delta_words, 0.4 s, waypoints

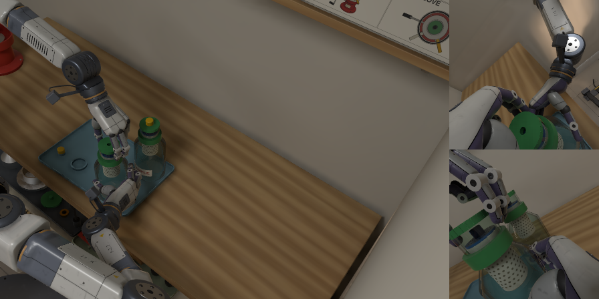R -208 1020 839, -48 32 82, 85 -9 53, 90, tips 15 -3 124, 21 105 125, 4 99 126, -12 96 122, -28 97 106. L -210 910 846, -1 100 -1, -76 0 65, 60, tips 15 -9 124, 24 -85 125, 6 -84 126, -10 -41 66, -22 -39 59. Base. Camera 1111, 8 72 69, 99 -11 0

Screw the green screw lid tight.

R right 0 tipaway 0 close 15t499530500i500491503m501490500r500497501l500501500 L right 0 ccw 17 open 1t500500500i500499500m499499500r500501500l501500501
